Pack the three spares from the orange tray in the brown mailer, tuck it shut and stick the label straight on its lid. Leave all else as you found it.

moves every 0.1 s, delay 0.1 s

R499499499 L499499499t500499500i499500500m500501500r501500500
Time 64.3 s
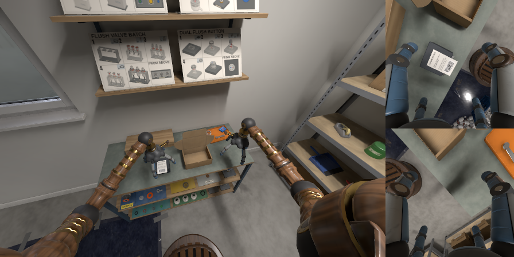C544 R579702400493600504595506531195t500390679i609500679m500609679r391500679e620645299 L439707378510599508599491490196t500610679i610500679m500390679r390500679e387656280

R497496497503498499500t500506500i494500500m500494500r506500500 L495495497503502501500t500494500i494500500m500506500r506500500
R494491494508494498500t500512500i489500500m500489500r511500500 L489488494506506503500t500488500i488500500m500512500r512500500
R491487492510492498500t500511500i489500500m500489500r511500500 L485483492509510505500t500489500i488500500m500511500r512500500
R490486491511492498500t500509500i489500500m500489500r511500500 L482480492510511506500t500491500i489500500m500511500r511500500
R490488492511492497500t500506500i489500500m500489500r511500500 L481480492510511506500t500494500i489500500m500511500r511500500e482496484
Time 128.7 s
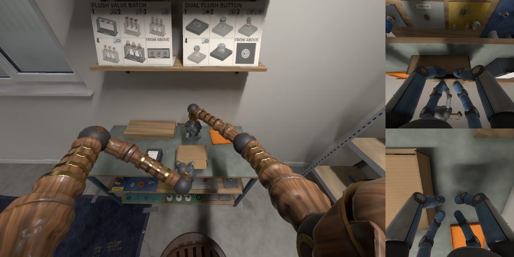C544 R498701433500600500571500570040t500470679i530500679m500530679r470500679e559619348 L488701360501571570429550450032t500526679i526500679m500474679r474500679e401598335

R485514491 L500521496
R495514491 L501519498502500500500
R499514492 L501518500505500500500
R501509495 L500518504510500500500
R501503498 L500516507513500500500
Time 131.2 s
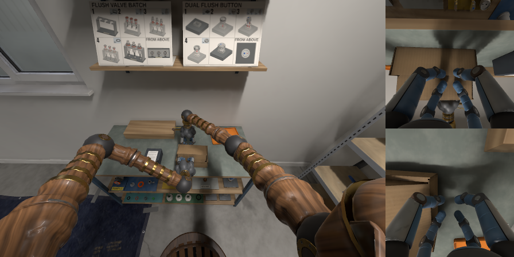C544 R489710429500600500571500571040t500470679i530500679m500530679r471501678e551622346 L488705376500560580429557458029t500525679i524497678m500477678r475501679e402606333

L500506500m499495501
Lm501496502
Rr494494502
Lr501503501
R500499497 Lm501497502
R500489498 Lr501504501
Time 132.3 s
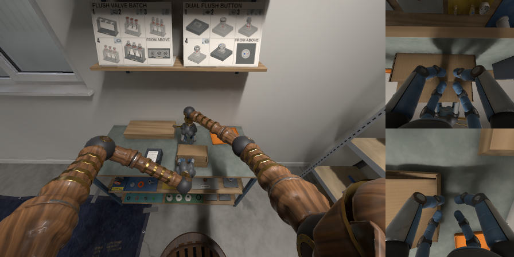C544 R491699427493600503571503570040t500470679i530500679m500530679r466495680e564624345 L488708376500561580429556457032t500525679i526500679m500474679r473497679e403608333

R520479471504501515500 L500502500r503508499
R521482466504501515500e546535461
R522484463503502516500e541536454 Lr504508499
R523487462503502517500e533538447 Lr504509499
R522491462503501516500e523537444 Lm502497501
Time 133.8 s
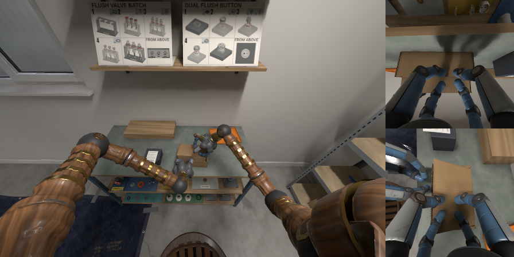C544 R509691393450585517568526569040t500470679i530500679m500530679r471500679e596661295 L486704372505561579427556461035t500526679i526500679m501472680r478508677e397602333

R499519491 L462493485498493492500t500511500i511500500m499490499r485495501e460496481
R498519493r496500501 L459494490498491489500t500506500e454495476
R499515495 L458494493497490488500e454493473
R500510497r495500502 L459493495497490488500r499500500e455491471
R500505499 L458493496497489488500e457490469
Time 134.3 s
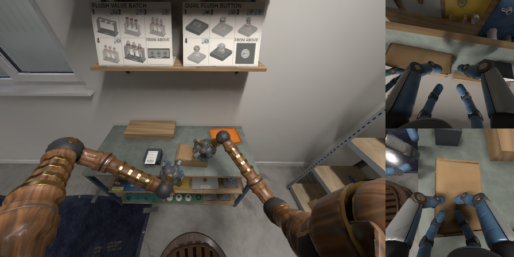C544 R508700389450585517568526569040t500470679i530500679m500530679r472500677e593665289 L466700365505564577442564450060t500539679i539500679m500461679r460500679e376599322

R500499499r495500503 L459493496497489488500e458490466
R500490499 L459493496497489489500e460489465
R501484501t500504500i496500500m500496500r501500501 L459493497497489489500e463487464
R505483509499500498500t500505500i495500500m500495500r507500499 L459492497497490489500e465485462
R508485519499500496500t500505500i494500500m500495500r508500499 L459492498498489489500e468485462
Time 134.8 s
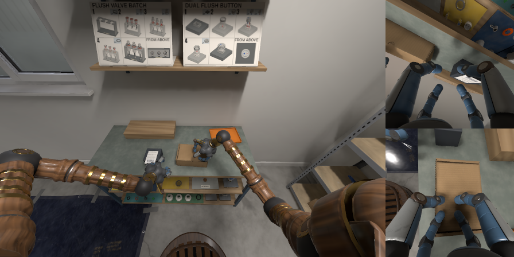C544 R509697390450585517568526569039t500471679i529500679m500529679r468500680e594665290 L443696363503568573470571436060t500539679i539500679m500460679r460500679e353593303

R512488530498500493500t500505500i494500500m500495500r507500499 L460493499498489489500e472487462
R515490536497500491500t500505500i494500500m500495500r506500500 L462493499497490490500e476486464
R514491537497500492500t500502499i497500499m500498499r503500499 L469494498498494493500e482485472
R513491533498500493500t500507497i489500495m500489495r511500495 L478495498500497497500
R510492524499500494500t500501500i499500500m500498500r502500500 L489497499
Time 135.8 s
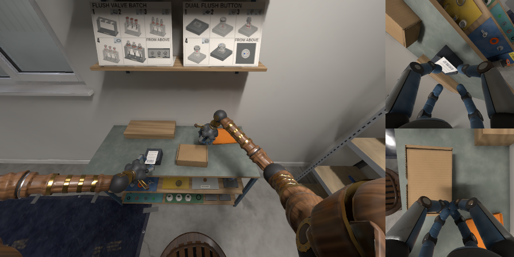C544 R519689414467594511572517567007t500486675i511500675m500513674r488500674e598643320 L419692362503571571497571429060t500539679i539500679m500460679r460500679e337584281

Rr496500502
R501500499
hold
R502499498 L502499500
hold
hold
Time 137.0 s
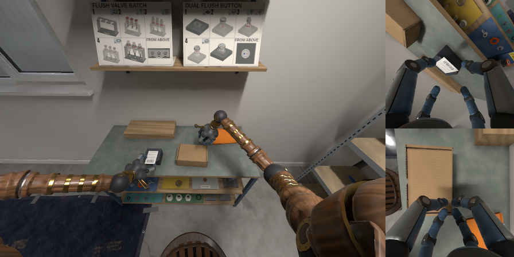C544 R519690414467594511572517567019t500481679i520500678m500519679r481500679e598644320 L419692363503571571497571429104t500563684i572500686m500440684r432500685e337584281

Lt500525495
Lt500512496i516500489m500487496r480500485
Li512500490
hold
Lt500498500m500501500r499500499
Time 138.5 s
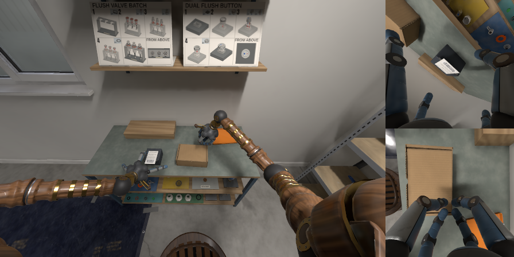C544 R519690414467594511572517567019t500481679i520500678m500519679r481500679e598644320 L420696365503565576497576435152t500589679i640500662m500418679r354500657e337593277

L501506503504500500500t500492500m500512500
L501506503504500500500t500492500m500512500
L501506503504500500500t500492500m500512500
L501506504504500500500t500492500m500512500
L500507504504499500500t500492500m500512500
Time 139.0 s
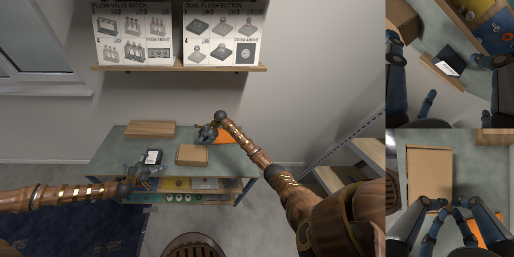C544 R519689414467594511572517567019t500481679i520500678m500519679r481500679e598644320 L420700368504560580497580440122t500576679i640500662m500435679r354500657e338600275

L501507503504500500500t500489500m500512500
L501506503504500500500t500488500m500513500
L501505503503500500500t500488500m500513500
L501504503502500500500t500488500m500513500e504507502
L500503503502500500500t500488500m500513500e503504503
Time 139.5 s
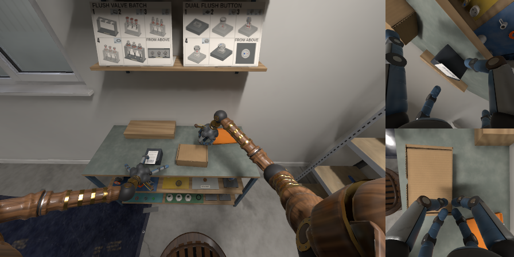C544 R519689414467594511572517567019t500481679i520500678m500519679r481500679e598644320 L420704370503554584498584446087t500560679i640500662m500454679r354500657e340608272

L501503503502500499500t500488500m500513500
L501503503t500488500m500513500
L501503503501500500500t500488500m500512500
L501503503502500501500t500488500m500507499
L501502503502500500500t500488500m500505499
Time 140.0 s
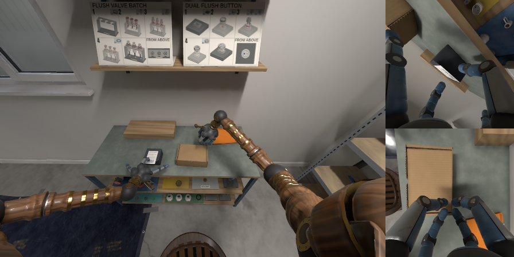C544 R519690414467594511572517567019t500481679i520500678m500519679r481500679e598644320 L420706373504552585498585448050t500541679i640500662m500472680r354500657e341611272

L501502503t500488500
L500502502501500500500t500499499m500503499
L501501502t500497498i504500497m500508497r502500502
L501500503t500497500i506500495m500501500r499500500
L501500503t500496501m500499501
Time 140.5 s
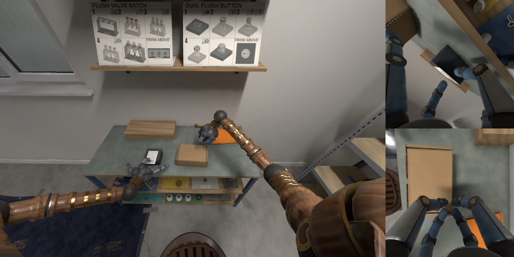C544 R519690414467594511572517567019t500481679i520500678m500519679r481500679e598644320 L420707375504550587498587450032t500530678i641500662m500479678r355500658e342613272

L500500503t500497501
L500500503t500499499i501500499m500501499r501500501
L501500503t500497500m500499500r501500500
L501500503t500498500
hold
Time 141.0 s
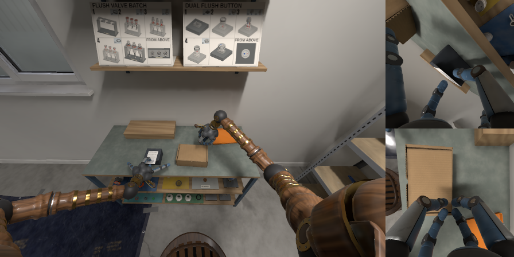C544 R519690414467594511572517567019t500481679i520500678m500519679r481500679e598644320 L420708377504550587498587450026t500524678i645500658m500479678r354500658e343614273

hold
Lt500497500m500502500r499500500
Lt500495500m500504500
Lt500495500
Lt500495500m500504500
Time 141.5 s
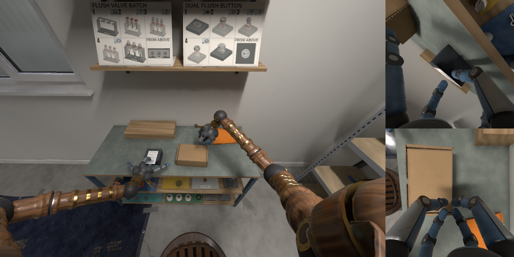C544 R519690414467594511572517567019t500481679i520500678m500519679r481500679e598644320 L420708378504550587498587450020t500519679i644500659m500480679r353500657e343614273

Lt500495500m500504500
Lt500495500m500504500
Lt500495500m500505500
Lt500495500m500505500
Lt500495500m500505500
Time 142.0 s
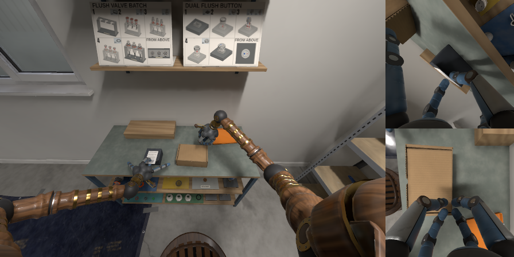C544 R519690414467594511572517567019t500481679i520500678m500519679r481500679e598644320 L420708378504550587498587450007t500512679i644500659m500486679r354500657e343614273

Lt500495500m500505500
L500498501t500496500m500505500
L501490504t500498498m500504497e500492509
L501481508t500493495i499500501m500510493r503500503e498486512
L501477510t500489492i495500504m500515489r507500506e498484512
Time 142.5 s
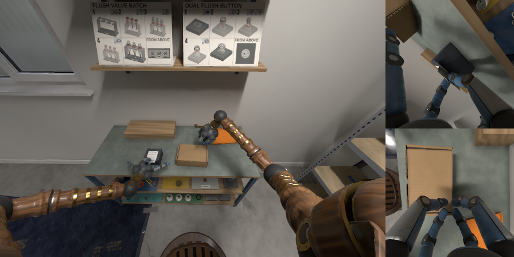C544 R519690414467594511572517567019t500481679i520500678m500519679r481500679e598644320 L420705379504550587498587450000t500508679i644500659m500491679r354500657e343613274

L501476510t500488492i491500507m500515490r509500508e498483511
L501475511t500489493i491500507r508500507e498483511
L503476510t500490494i492500506r508500506e499484512
L510474507i492500505r508500506e501486514
L519475505i492500505r506500504e505490518
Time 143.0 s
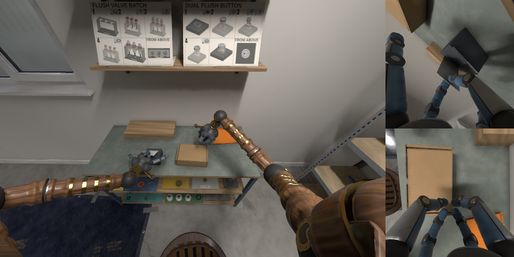C544 R519690413467594511572517567019t500481679i520500678m500519679r481500679e598644320 L421692385504550586498587450000t500506678i634500668m500492677r366500667e341603279

L534479505i492500505r506500504e513500525
L546484505i492500505r503500502e521508532
L553488505i493500504r503500502e527514535
L554491505501501500500e531517535
L554493505e533518533
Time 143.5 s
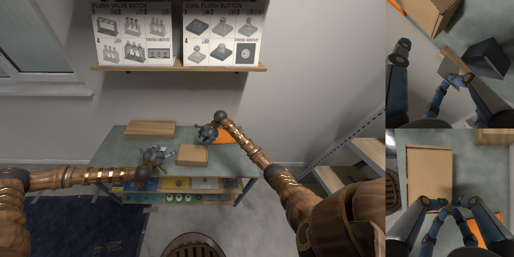C544 R519690413467594511572517567019t500481679i520500678m500519679r481500679e598644319 L443683388504550586498587450000t500506678i622500675m500492677r372500672e349604293

R500499499 L554495505i498500501e536519532
L554496505500501500500e538518531
L553497504e540517529
L553498504501501500500e542517527
L553500505501501500500e544516525
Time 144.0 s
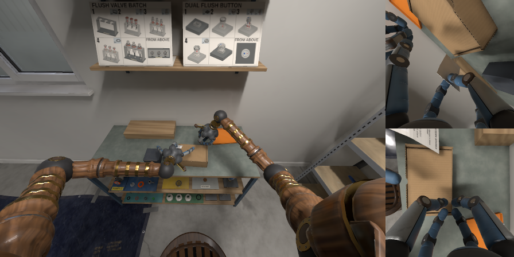C544 R519690413467594511572517567019t500481679i520500678m500519679r481500679e598644319 L473681391505550587497587450000t500506678i620500676m500492677r373500672e369613310

L551502505e544515522
L547504503501501500500e540514517
L535507502e531511511
L521507501500501500500
L509504499
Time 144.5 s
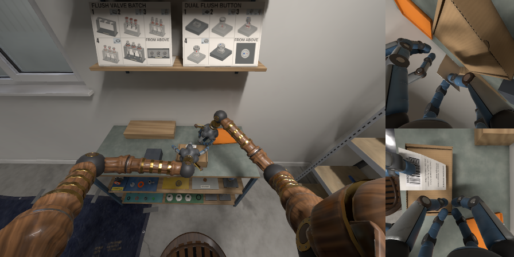C544 R518690413467594511572517567019t500481679i520500678m500519679r481500679e597644319 L496684393506549587496587451000t500506678i620500676m500492677r373500672e391622321

hold
hold
hold
hold
hold
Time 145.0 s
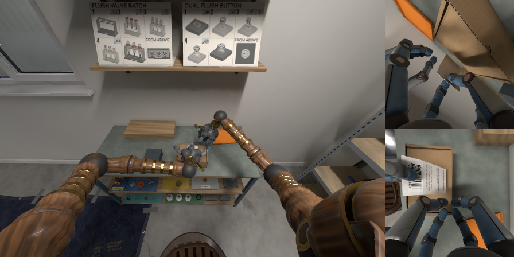C544 R519690413467594511572517567019t500481679i520500678m500519679r481500679e597644319 L498685393507549587496587451000t500506678i620500676m500492677r373500672e394623321

L498499499
L498498499
Lt500489493i499500500m500514492
hold
hold
R496501500499501498500 L498506501i497500501
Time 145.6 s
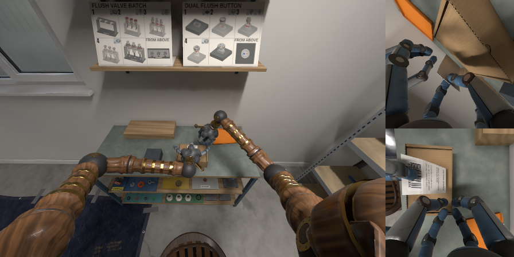C544 R519690413467594511572517567019t500481679i520500678m500519679r481500679e597644319 L498685393507549587496587451000t500506678i618500676m500492677r373500672e393622321

R492502500499501496500 L497513502
R490502500499500495500 L497515500499500500500e501504498
R491502500498500495500 L497514497497500500500e500501500
R490503501498501495500e491489516 L499512493494501500500
R490503501499501495500 L499510492491500500500
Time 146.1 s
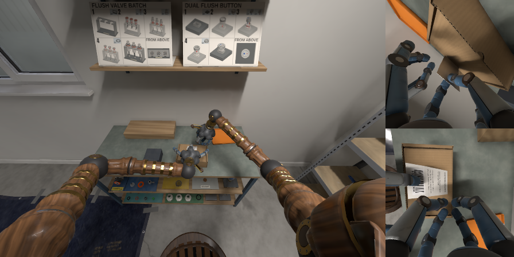C544 R515692414474596508574514566019t500481679i520500678m500519679r481500679e594641324 L497692393507552585496585448000t500506678i616500677m500492678r373500672e394624320

R489503501498500494500 L499508494488500501500
R489503501498500494500 L499506496486500501500
R489503501498501495500 L499504499485500501500e502486509
R490503501499501495500 L500504499484500501500e504485511
R491502501499500495500 L500504500484500501500e505487510
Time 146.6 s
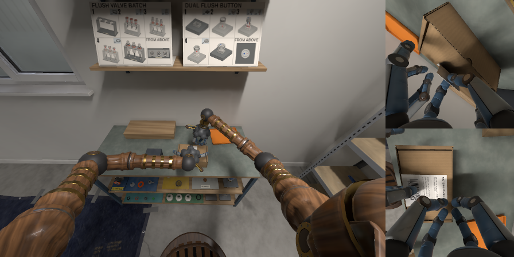C544 R510694415485599505576509565019t500481679i520500678m500520679r481500679e588636331 L497697391505571570494570429000t500506678i616500677m500492678r373500672e394621322

R492502500499500496500 L500503501485500501500e506488510
R492502500499500496500 L500503501485500501500
R493502500499500497500 L500503500486500501500
R496500499500501498500 L500501500492500500500
L500499499497500500500
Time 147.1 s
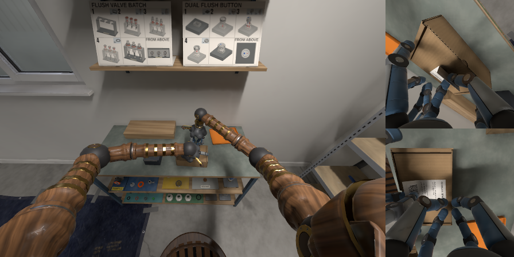C544 R506696416492600503576505565019t500481679i520500678m500520679r481500679e581633336 L497699391504587549493549413000t500506678i616500677m500492678r373500672e397615327

hold
R500499499
hold
L500500499
R499499499
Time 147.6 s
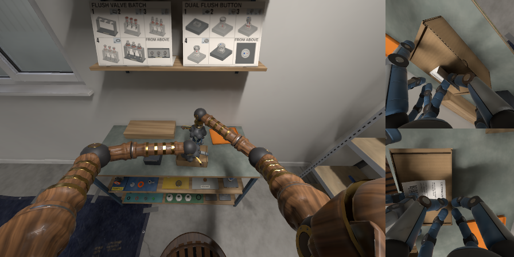C544 R506696416492600503577504564019t500481679i520500678m500520679r481500679e581633336 L497699391504588548493548412000t500506678i616500677m500492678r373500672e397614327

R498499499 L500500498
hold
L500500499
hold
hold
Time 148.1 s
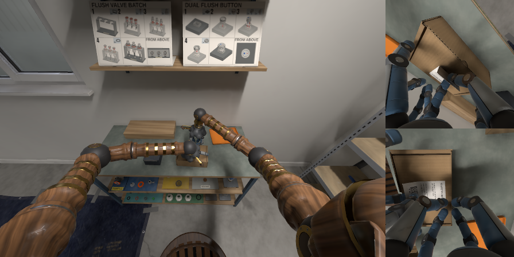C544 R505696416492600503577504564019t500481679i520500678m500520679r481500679e581633336 L497700391504588548493548412000t500506678i616500677m500492678r373500672e397614327

R493503494499499498500
R485507488499499495500
R481510485499500494500
R483511485499500495500
R490512489
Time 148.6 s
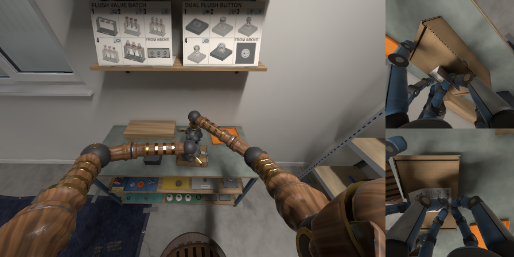C544 R500699411499600501576500565019t500481679i520500678m500520679r481500679e576633337 L497700391504588548493548412000t500506678i616500677m500492678r373500672e397614327

R497512494500500499500e494500501
R499512497
R500512498 Lt500491495m500510494
Lt500497498m500503498
R499511498t500499501 Lt500501500m500499500
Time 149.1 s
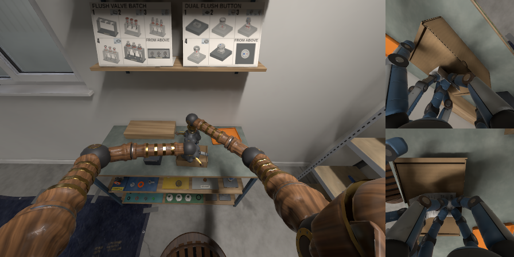C544 R498703410500600500576500565018t500481678i519500678m500519678r481500678e573634338 L497700391504588548494548413000t500507678i616500677m500492678r373500672e397615328

Ri501500501 Lt500501500m500499500
Ri501501502m500502502 Lt500502500m500498500
Rt500498501r499500501 Lt500502500m500497500
Lt500507499i506500497m500493500r497500498
Ri502501502m501503502 Lt500514501i516500491m501486501r490500493
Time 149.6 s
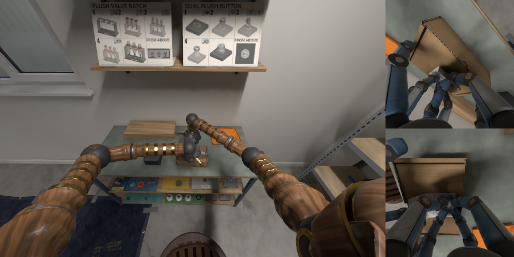C544 R498703411500600500576500565017t500481679i518499678m499518678r480500679e573634338 L497700391504588548494548413000t500510678i616500677m499490677r373500672e397615328

Ri503501502r499501501 Lt500514500i520500488m501485501r486500489
Rt500498501m502504502 Lt500512501i520500488m501486502r486500489
Ri504502502 L500496499i515500489m501489502r490500492
Rm503505503 L500495493493501501500i510500492m501492502r494500495
Ri505502503 L500494486489501501500t500503501m501494502r497500497e503489507
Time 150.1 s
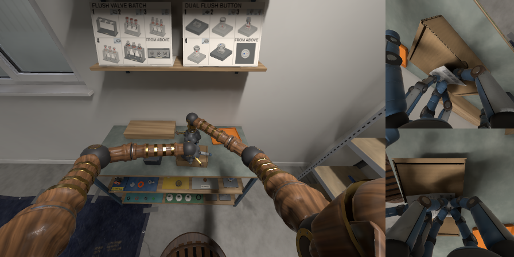C544 R498703410499600498576501565018t500480679i517499678m499518678r480499679e573633338 L497701391504588548493548413029t500524678i641500662m500476678r356500659e397615327

Ri506502503m503506503 L499492477491500501500t500502501i503500497m501496502
Rm503507503r499502501 L498491469t500510501i502500499m501489501r496500497
Ri507502503r499502501 L489490467t500510500m500488500
R501510498m503507503 L479491467500500501500t500513500m499488499r496500496e476497489
R501502499i507501503 L467491474505500500500t500508500m499494500r499500499e465495483
